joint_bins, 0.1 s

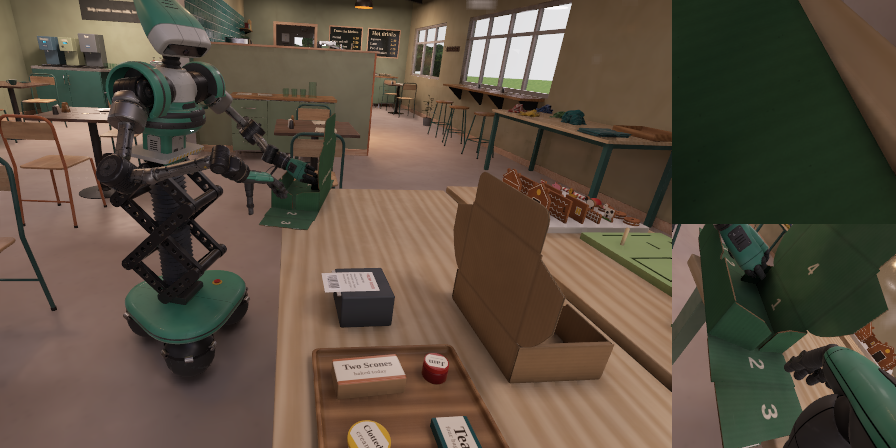R joints 15 42 3 99 82 -72 -55, 503 -283 877, 21 18 -96, 51 82 26, 96, tips 15 -12 123, 21 106 124, 4 106 126, -13 107 121, -28 104 102. L joints 40 35 -64 104 -20 -54 0, 578 102 841, 76 49 -43, -54 84 3, 0, tips 12 -35 124, 17 -47 124, 4 -48 124, -10 -43 56, -22 -42 51. Torso joints 255. Base. Camera 934 -1396 1315, -16 91 -39, 98 20 5

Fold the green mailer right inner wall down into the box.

121 119 141 111 148 126 95 255 128 128 128 128 128 128 128 128 128 128 128 128 128 128 128 128 128 128 128 128 128 128 0 128 128 128 128 128 128 128 128 128 128 128 128 128 128 128 128 128 128 128
